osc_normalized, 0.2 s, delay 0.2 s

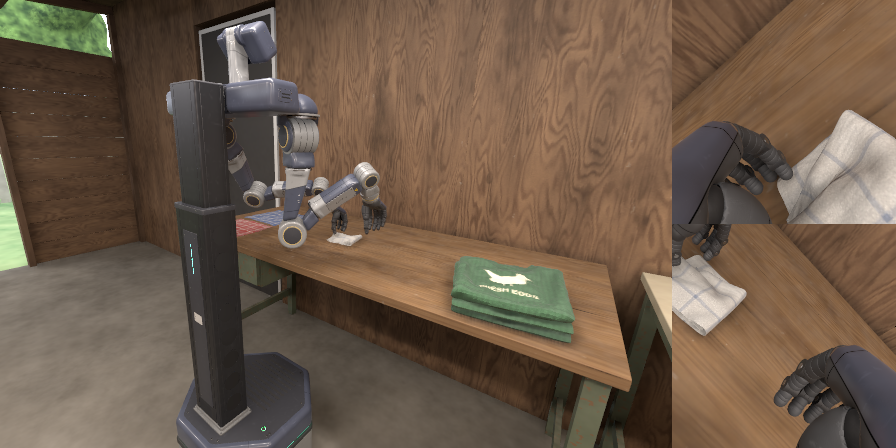R 340 -319 923, 0 0 -100, 97 26 0, 40, tips 15 19 124, 21 74 125, 4 74 125, -13 75 122, -28 77 110. L 484 -72 837, 0 0 -100, -100 0 0, 48, tips 15 -19 124, 21 -77 125, 4 -85 125, -12 -80 121, -28 -82 110. Base. Camera -634 -905 1243, 77 58 -26, 61 -79 2

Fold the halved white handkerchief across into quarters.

[0.000, 0.000, 0.000, 0.000, 0.000, 0.000, 0.16, 0.000, 0.000, 0.000, 0.000, 0.000, 0.000, 0.000, 0.000, 0.000, 0.000, 0.000, 0.000, 0.000, 0.000, 0.000, 0.000, 0.001, 0.059, 0.000, 0.000, 0.000, -0.29, 0.000, 0.000, 0.000, 0.000, 0.000, 0.000, 0.000, 0.000, 0.000, 0.000, 0.000, 0.000, 0.000, -0.007, 0.001, 0.000, 0.000, 0.000]
